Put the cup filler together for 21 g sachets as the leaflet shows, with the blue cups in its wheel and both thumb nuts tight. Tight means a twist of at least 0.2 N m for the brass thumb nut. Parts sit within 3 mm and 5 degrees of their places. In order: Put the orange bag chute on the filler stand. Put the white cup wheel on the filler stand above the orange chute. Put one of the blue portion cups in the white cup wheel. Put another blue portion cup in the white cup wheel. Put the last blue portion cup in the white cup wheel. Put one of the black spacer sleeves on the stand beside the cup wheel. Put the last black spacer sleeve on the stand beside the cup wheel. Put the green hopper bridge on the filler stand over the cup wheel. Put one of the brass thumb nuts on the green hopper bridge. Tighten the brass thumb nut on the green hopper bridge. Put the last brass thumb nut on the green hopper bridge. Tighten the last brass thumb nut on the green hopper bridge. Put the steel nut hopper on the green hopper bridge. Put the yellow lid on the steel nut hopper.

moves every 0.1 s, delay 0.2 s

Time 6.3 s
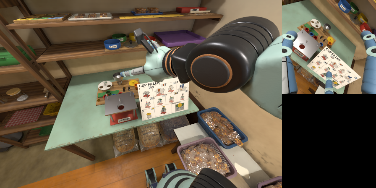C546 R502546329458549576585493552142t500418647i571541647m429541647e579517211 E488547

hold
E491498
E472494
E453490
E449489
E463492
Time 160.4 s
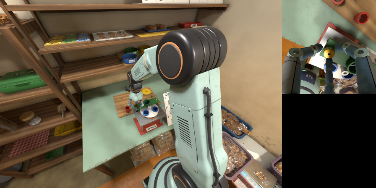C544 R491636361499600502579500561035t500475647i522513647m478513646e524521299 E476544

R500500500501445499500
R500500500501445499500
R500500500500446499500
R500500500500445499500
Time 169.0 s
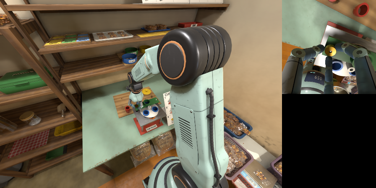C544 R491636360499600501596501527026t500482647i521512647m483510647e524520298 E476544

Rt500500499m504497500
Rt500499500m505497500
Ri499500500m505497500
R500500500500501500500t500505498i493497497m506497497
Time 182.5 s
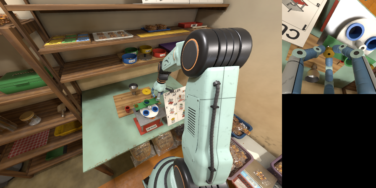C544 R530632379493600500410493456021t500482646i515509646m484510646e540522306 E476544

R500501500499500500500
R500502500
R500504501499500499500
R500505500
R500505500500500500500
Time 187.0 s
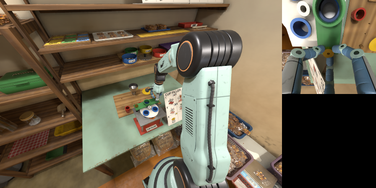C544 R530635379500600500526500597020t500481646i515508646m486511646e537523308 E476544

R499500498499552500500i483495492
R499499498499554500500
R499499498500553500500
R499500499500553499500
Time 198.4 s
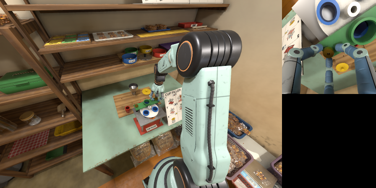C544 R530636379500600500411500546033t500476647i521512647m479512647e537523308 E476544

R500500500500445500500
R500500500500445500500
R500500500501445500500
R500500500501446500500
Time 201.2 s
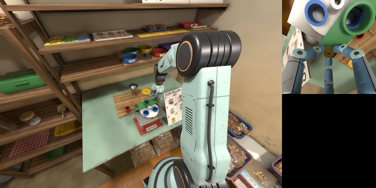C544 R530636379500600500465500594020t500481647i515510646m485508646e537524308 E476544

R498500499500554500500
R498500500500554500500
R498499500500555500500
R498499500500555500500
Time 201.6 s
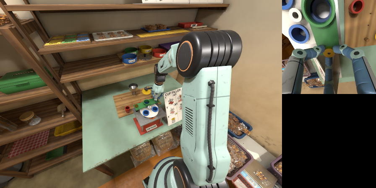C544 R530636379500600500546500589020t500482647i515510646m485509646e537523308 E476544

R498500500500554500500i486487491m516492491
R498500500500555500500
R498500501500555500500
R498500501500555500500
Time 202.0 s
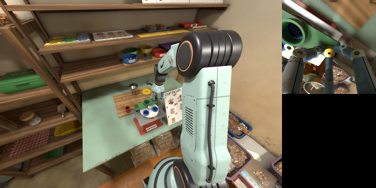C544 R530636379500600500597500526020t500482647i516510647m485509646e537523308 E476544

R498500501500556500500
R499500501500554500500
R499500501499554500500
R499500501499554500500
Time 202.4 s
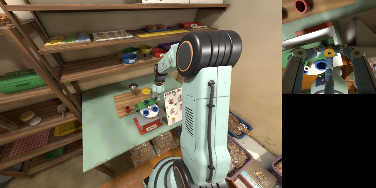C544 R530636379500600500584500446020t500482647i517510647m486509646e537523308 E476544

R500500501500551500500
R500500501500531500500
R500500500500511500500
Ri484487491m514491492
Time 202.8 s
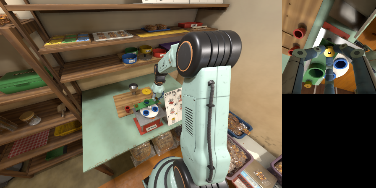C544 R530636379500600500531500405020t500482647i517509647m486509646e537524308 E476544

hold
R500500500500499500500t500510495i488490493m510493494
R500500501500496500500t500504498i496497498m504498498
R500500501500490500500t500499500i501501500m499501500
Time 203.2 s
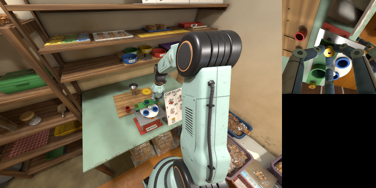C544 R530636379500600500530500405020t500482647i517509647m486509646e537523308 E476544

R500500500500472500500t500497500i503501500m498502500
R500500500500454501500t500495500i504501500m497503500
R500500500500447501500
R500500500501446500500i502501500
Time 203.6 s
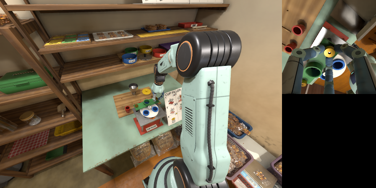C544 R529636379500600500566500425027t500479647i520511647m483511646e537524308 E476544

R500500500501444500500i501500500m498500500
R500500500500445501500m498500500
R500500500500447501500m498500500
R500500500500445500500i499500500
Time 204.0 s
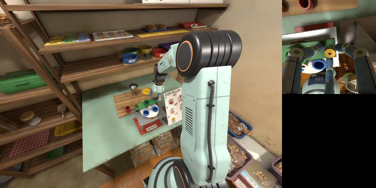C544 R529636379500600500600500496031t500476647i521512647m481512646e537524308 E476544

R500500500501444500500
R500500500501446501500
R500499500500446500500
R500500500500446500500
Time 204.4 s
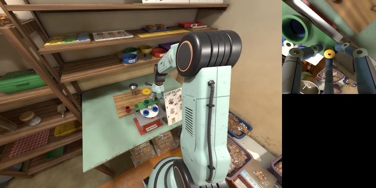C544 R529636379499600500570500572032t500476647i521512647m480512646e537523308 E476544

R500500500500445500500
R501500500500446500500
R500500500500446500500
R500500500500446501500
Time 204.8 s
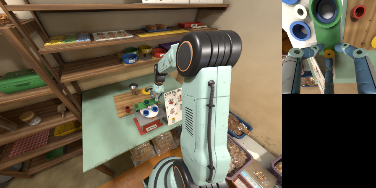C544 R530636379500600500494500600031t500476647i521512647m480512646e537523308 E476544

R500500500500445501500
R500500501501446500500
R500500500501446500500
R500500500500445500500
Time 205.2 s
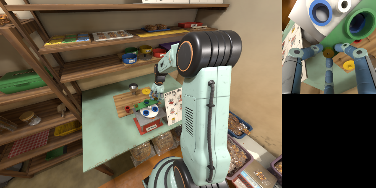C544 R530636379500600500423500563031t500476647i521512647m480512646e537524308 E476544

R500500500500445500500
R500500500500445500500
R500500500501446500500
R500500500501446501500
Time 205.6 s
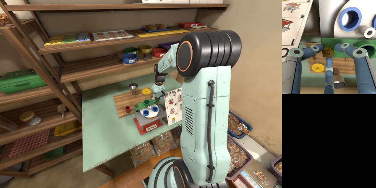C544 R530636379500600500401500485031t500476647i521512647m480512646e537524308 E476544

R500500500500445501500
R500500500500446500500
R500500500501445500500
R500500500501450500500
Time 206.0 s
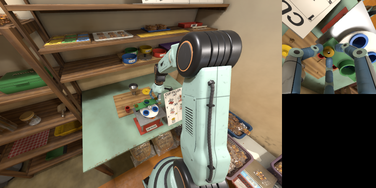C544 R530636379500600500444499417031t500476647i521512647m480512646e537524308 E476544

R500500500500469500500
hold
R500500500500498500500
hold
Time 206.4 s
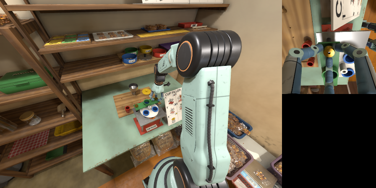C544 R530636379500600500489500401031t500476647i521512647m480512646e537524308 E476544

hold
R500500500500504500500t500505500i495497500m503497501
R500499500500511500500
R500499500500529500500t500505500i495497500m504497500
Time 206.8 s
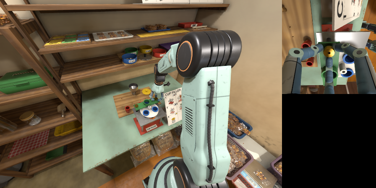C544 R530636379500600500488500401030t500477647i520511647m480512646e537524308 E476544

R500500500500546500500t500505500i499499500m505497500
R500501500500553500500t500500499i499500499m506497500
R500501500499554500500m503499500
R500500499499555500500t500506497i490496496m506497496
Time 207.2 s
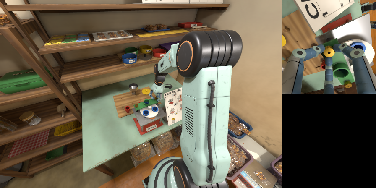C544 R530636379500600501434500425023t500481647i518509648m484509648e537523308 E476544

R500500499499555499500t500513496i484492493m511493493
R500500500499555499500t500517493i481490490m516490490
R499500500500555500500i483490491
R499500500500554500500t500515493
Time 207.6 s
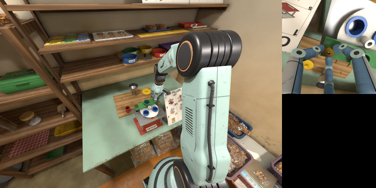C544 R530636379500600500400500498021t500481647i516509647m485509647e537524308 E476544

R499500500500555500500
R499500500500554500500i484489491
R499500499500554500500
R499500500499554500500
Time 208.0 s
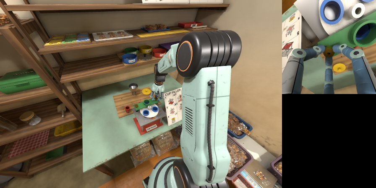C544 R530636379500600500431500572020t500481647i515509647m485508647e537524308 E476544

R499500500499555500500
R499500500500556500500
R498500500500555500500
R498500500500555500500
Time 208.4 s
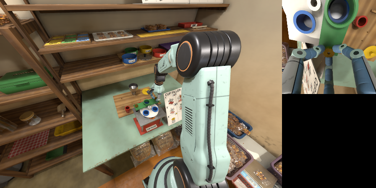C544 R530636379500600500506500600020t500481647i516508647m485509647e537524308 E476544

R498500500500554500500i485489491m516489490
R498500500500555500500
R499500500500554500500
R499500500500555500500
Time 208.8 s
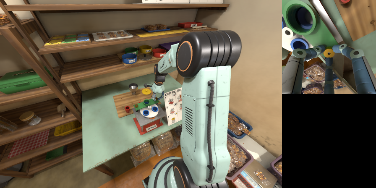C544 R530636379500600500578500563020t500482647i516509647m485509647e537524308 E476544

R499500500500555500500
R499500500499554500500
R499500500499554500500
R499500501500555499500
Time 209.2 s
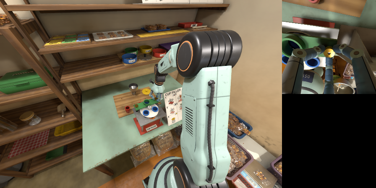C544 R530636379500600500599500485020t500482647i516509647m485509646e537524308 E476544

R499500500500555499500
R499500500500556500500
R499500501500552500500
R499500500500531500500
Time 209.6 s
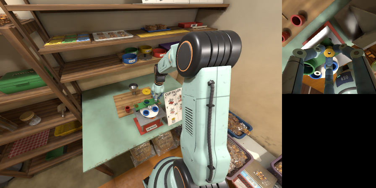C544 R530636379500600500555500416020t500482647i517508647m485509646e537523308 E476544

hold
hold
R500500500499500500500i483489491m514488491
hold
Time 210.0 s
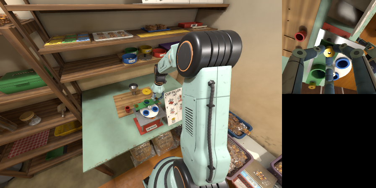C544 R530636379500600500530500405020t500482647i517508647m486509646e537523308 E476544

hold
R499500500500496500500t500511495i487492493m511491493
R499500500500489500500t500504499i496497498m504497498
R499500500500472501500t500499500i501500500m499501500
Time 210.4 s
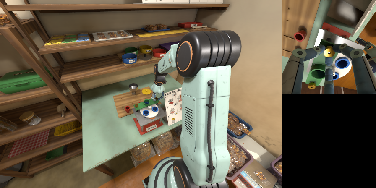C544 R530636379500600500532500405020t500481647i517509647m485508646e537524308 E476544

R500500500501455501500t500497500i503501500m498502500
R500500501501447500500t500495500i504501500m496503500
R500500501500445500500
R500500500500445500500
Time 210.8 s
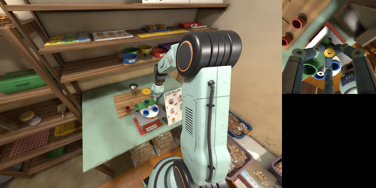C544 R530636379500600500579500439027t500479647i519511647m482510647e537523308 E476544

R500500500500444501500m498501500
R500500500500445501500
R500500500501446500500m499501500
R500500500501446500500i500501499
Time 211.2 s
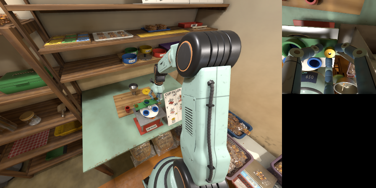C544 R529636379500600500598500518032t500476647i521511647m480511646e537524308 E476544

R500500500500445500500
R500500500500445501500
R500500500500447501500
R501500500500446500500
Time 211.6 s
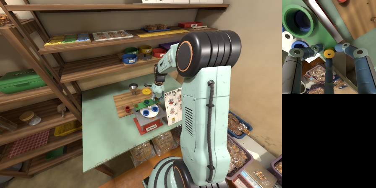C544 R529636379500600500553500585032t500476647i521512646m479512647e537524308 E476544

R500500500500446500500
R500500500500445500500
R500500500501445500500
R500500500501446501500
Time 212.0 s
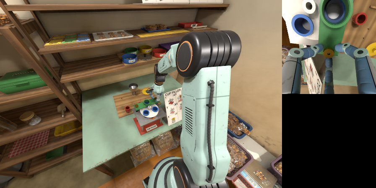C544 R530636379500600500473500596032t500476647i521512646m479512647e537524308 E476544

R500500500500446500500
R500500500500446500500
R499500500500445500500
R500500500501445500500
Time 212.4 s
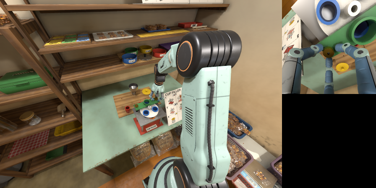C544 R530636379500600500411500546032t500476647i521512646m479512647e537524308 E476544

R500500500501445500500
R500500500500445500500
R500500500500446500500
R500500500500446500500
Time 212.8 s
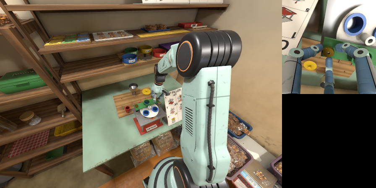C544 R529636379500600500406500465032t500476647i521512646m479512647e537524308 E476544

R500500500500445500500
R500500500500446501500
R500500500501449501500
R500500500501469500500
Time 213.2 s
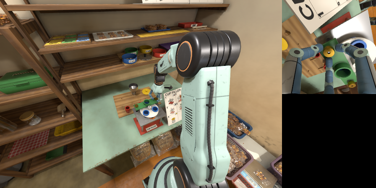C544 R529636379500600499462499407032t500476647i521512646m479512647e537524308 E476544

hold
R500500500500498500500
hold
hold
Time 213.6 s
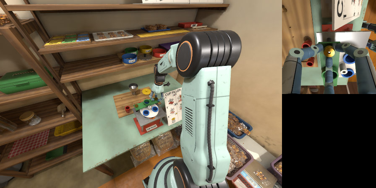C544 R529636379500600500490500401032t500476647i521512646m479512647e537524308 E476544

R500500500500505500500t500506499i496498500m504497500
R500500500500511500500
R501500500500528500500t500506500
R501500500499546500500t500499500i496498500m505498500
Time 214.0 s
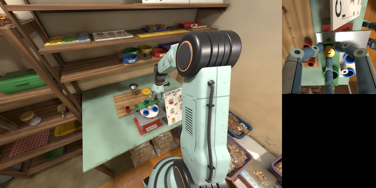C544 R529636379500600500482500402026t500480646i519511646m482510647e537524308 E476544

R500500499499553500500t500499500i501500500m505498500
R499500499500554500500t500502500i499500500m501500500
R500500500500555499500t500509497i492496496m508495495
R501500500499555500500t500516493i484491491m514489490
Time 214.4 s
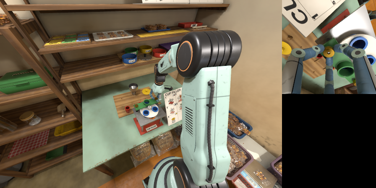C544 R529636379499600500420500440024t500479647i518510647m485511647e537523308 E476544

R500500500499555500500t500520490i479488488m520485486
R500500500499554500500i481489489
R500499499500554500500t500518491
R500499499500555500500i483488490
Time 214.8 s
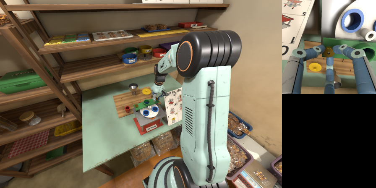C544 R530636379500600500402500519019t500481646i514509645m486510646e537524308 E476544

R500499499499555500500
R500499499499555500500
R499500499499555500500
R499499499500555500500
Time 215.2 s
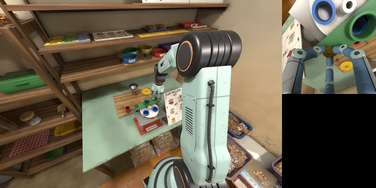C544 R530636379500600500447500585019t500482646i514510645m486510646e537524308 E476544

R499499499500555499500
R499500499499555500500
R499500499499555500500m518485487
R499499499500554500500
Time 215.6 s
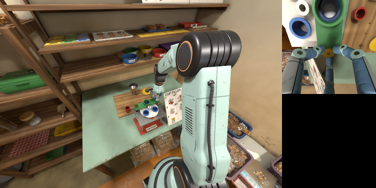C544 R530636379500600500528500596019t500482646i514510645m486510646e537524308 E476544

R498499499500554500500
R498500499500555500500
R498500499500554500500
R498499500499554500500
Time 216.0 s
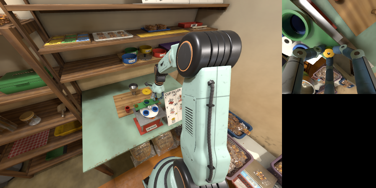C544 R530636379500600500589500545019t500482646i514510645m486510646e537524308 E476544

R498500500499554500500i484487489m518484487
R498500500500555500500
R498499500500555500500
R498500500499555500500
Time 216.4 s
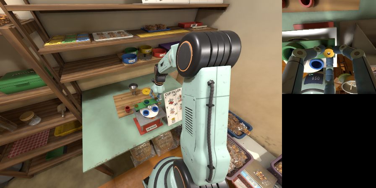C544 R530636379500600500594500465019t500482646i514510645m486510646e537524308 E476544

R499500500499554499500m517483488
R499499501500551499500
R499500501500531500500
hold
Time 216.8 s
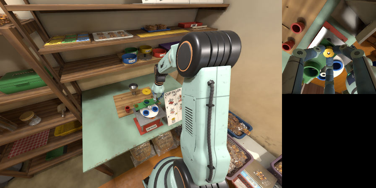C544 R530636379500600500539500408019t500482646i515510645m486510646e537524308 E476544

hold
R499499501500500500500
hold
hold
R499500501500496500500t500514493i487490492m514489491
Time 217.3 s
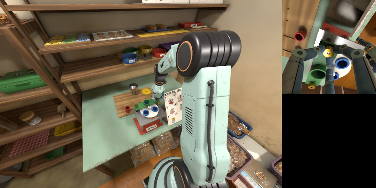C544 R530636379500600500530500404019t500482646i515509645m486510646e537524308 E476544

R499500501500489500500t500505498i496496498m504495498
R499499501501471500500t500499500i501500500m499501500
R499500500501454500500t500497500i503501500m497502500
R499500500500446501500t500496500i504501500m497502500
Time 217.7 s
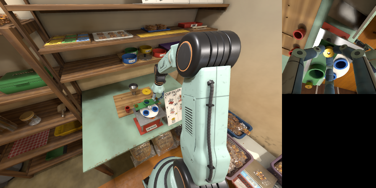C544 R530636379500600500549500413022t500481647i515511646m485511647e537524308 E476544

R500500501500445501500
R500500501501446500500t500498500m498501500
R500500500501445500500m498500500
R500500499500446500500t500499500
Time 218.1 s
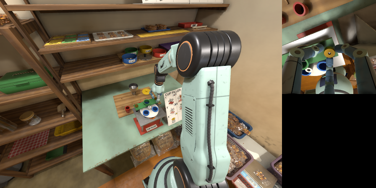C544 R530636379500600500597500477029t500477647i519512646m482512647e537524308 E476544

R500500500500445500500m498500500
R500500500500446501500i501500501
R500500500500446501500
R500500500500446500500
